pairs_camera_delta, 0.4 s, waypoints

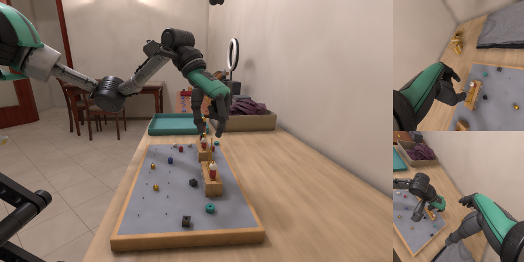R -18 -217 309, -1 95 32, 86 -15 48, 96, tips 15 -12 123, 21 106 124, 4 106 125, -13 107 122, -28 104 102. L 30 -3 460, -1 95 30, -80 -19 57, 19, tips 15 -24 125, 15 -71 126, 6 -44 70, -10 -41 61, -21 -39 56. Camera 319, 1 -95 -32

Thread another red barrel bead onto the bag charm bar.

R: position x=+0 y=+0 z=+1 | L: position x=-44 y=-28 z=+104 rotation rx=-3.5 ry=-11.7 rz=-1.7 grip=+1 thumb thumb_x=+0 thumb_y=+1 thumb_z=+0 middle middle_x=+0 middle_y=+0 middle_z=+4 ring ring_x=+0 ring_y=+1 ring_z=+5 little little_x=+0 little_y=+0 little_z=+3
